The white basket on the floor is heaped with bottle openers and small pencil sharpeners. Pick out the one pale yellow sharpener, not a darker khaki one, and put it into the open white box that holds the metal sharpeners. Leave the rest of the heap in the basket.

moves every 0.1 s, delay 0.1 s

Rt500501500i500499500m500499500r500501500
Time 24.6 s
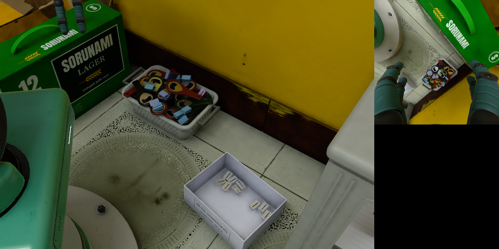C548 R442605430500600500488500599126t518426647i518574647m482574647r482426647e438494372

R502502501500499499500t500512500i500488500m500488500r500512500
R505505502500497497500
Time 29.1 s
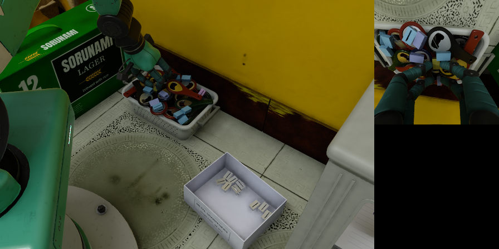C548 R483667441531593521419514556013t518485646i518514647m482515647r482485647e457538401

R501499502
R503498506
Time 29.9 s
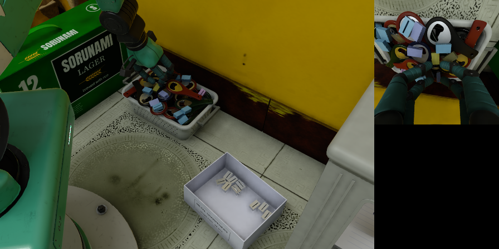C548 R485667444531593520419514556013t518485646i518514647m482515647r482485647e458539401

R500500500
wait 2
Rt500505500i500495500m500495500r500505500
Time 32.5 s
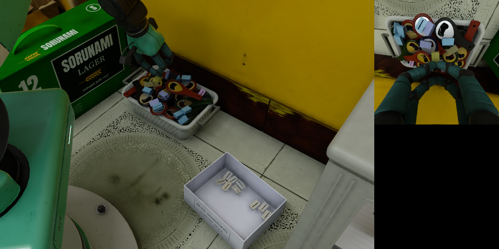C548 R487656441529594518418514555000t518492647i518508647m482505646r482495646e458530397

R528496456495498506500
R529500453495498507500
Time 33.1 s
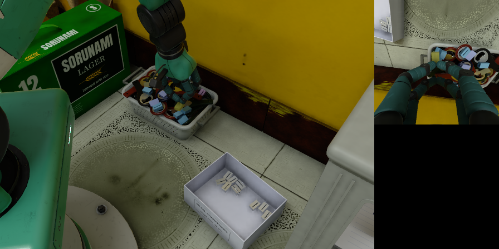C548 R503656412516598512414508551000t518492647i518508647m482505646r482495646e478523385

R529507451499502506500
R529508451500502505500
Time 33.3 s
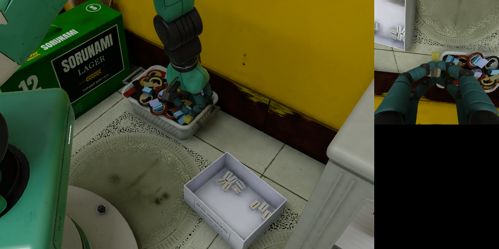C548 R509658403512599511414504551000t518492647i518508647m482505646r482495646e486523379

R530507450501503504500
R529507450503503503500
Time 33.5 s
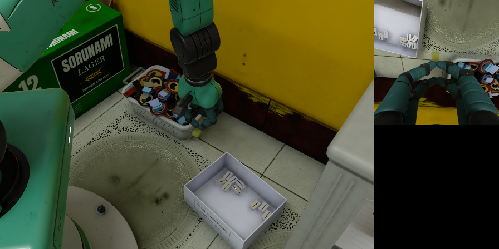C548 R515659392509599512415501553000t518492647i518508647m482505646r482495646e493524373

R529507451504503502500
R528510451504504500500
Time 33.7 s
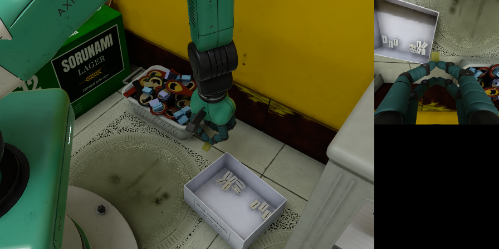C548 R520660382506599514416498555000t518492647i518508647m482505646r482495646e501524366

R527517454504503500500
R525525459503502500500
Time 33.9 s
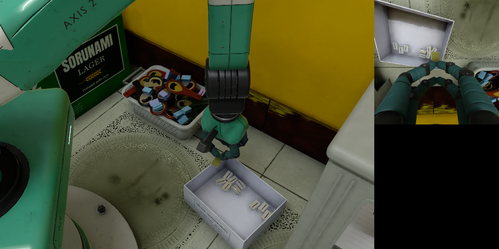C548 R525663372507598516418496557000t518492647i518508647m482505646r482495646e508526357

R520535469503501500500
R514541479502500500500
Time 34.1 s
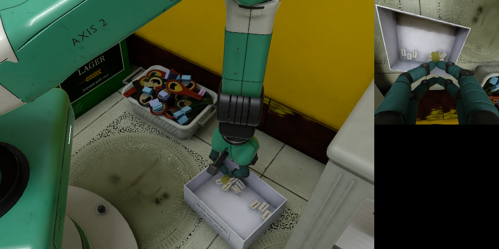C548 R530668364506598519419494558000t518492647i518508647m482505646r482495646e515530350

R507542489500499501500
R503538495499500502500
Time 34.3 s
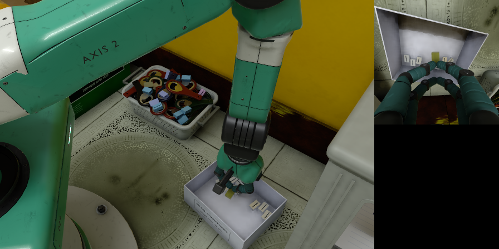C548 R532677361506598520418493557000t518492647i518508647m482505646r482495646e520538345

R501530499
R501525500
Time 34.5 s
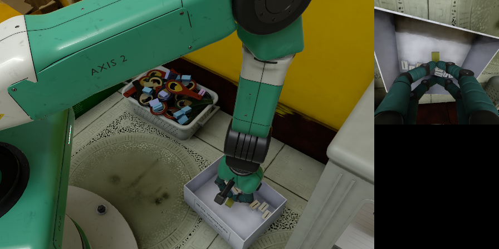C548 R532685360504598519419492558000t518492647i518508647m482505646r482495646e523546345

R501517501
R500512501
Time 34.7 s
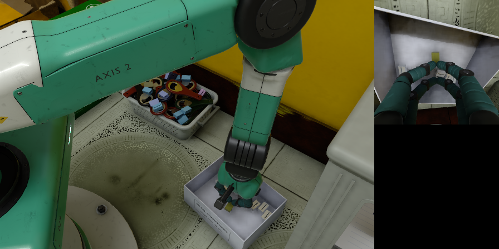C548 R533689360504598519419492558000t518492647i518508647m482505646r482495646e524551345

R500505500500500500500
R500502500
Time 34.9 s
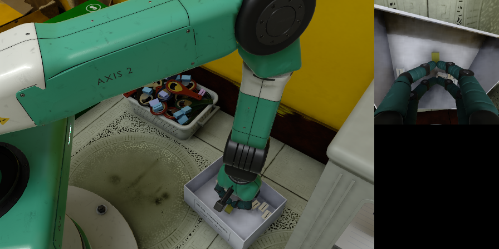C548 R532691360504598519419492558000t518492647i518508647m482505646r482495646e524554346

hold
hold
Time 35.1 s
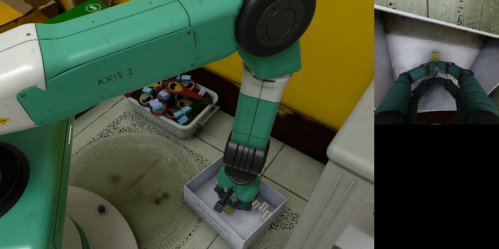C548 R533691360504598519419492558000t518492647i518508647m482505646r482495646e524554346

hold
Rt500509495i500486493m500489495r500511495
Rt500503497i500494496m500497498r500503498
Rt500496499i500503499m500506500r500494500
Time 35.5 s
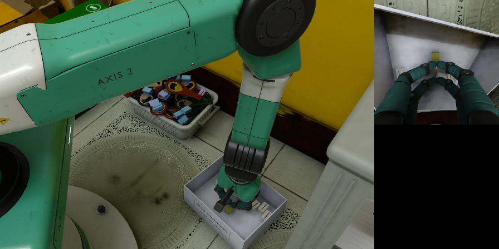C548 R533691360504598519419492558000t518492647i518508647m482506646r482494646e524554346

Rt500494500i500507500m500509501r500491501
Rt500493501i500508501
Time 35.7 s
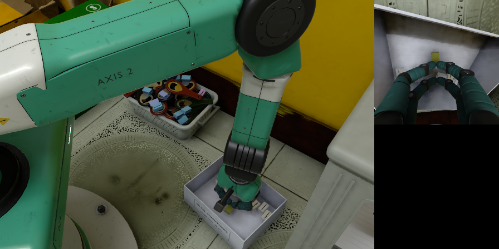C548 R533691360504598519419492558000t518491646i518507646m482507645r482493646e524554346

Rt500496501m500505501r500495501
Ri500502500
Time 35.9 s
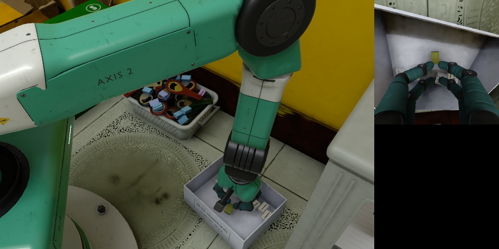C548 R533691360504598519419492558010t518487646i518512647m482513646r482487646e524554346

hold
R500497500t500489500i500512500m500512500r500488500
